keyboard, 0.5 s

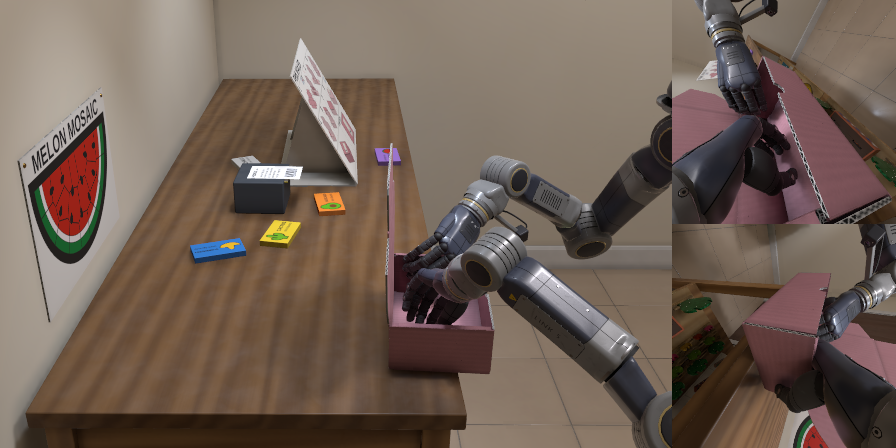R 138 646 1174, -77 62 10, -8 5 -100, 5, tips 14 38 123, 21 58 124, 4 57 124, -12 57 121, -27 59 109. L 140 664 1023, -42 91 4, -5 2 -100, 29, tips 15 -25 124, 21 -69 126, 5 -69 125, -13 -70 121, -27 -71 109. Base. Camera 1464, 0 42 91, 100 1 0

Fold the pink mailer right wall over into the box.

R> a1 f16 x5 thumb 1 -4 2 index 0 1 0 middle 0 7 5 ring 0 1 1 L> z2
